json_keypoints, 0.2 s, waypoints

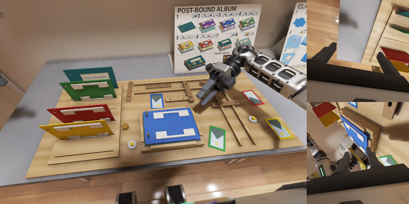R 386 -215 108, -49 75 -44, 3 -49 -87, 44. L 434 435 215, 0 0 -100, -1 -100 0, 110. Base. Head -7 52. Camera 115 -9 463, 61 -8 -79, -12 -99 0
{"right": {"points": [444.7, -305.7, 160.8, 385.1, -199.6, 135.6, 387.3, -231.1, 79.7]}, "left": {"points": [434.3, 434.8, 334.8, 433.0, 369.6, 215.0, 434.8, 499.5, 214.7]}, "base": [0.0, 0.0, 0.000], "head": [-0.123, 0.905]}

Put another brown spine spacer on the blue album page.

{"right": {"points": [458.6, -293.0, 181.2, 410.0, -192.0, 127.7, 414.5, -235.3, 80.4]}, "left": {"points": [434.2, 434.9, 334.9, 432.9, 369.6, 215.0, 434.7, 499.6, 214.7]}, "base": [0.1, 0.0, 0.000]}
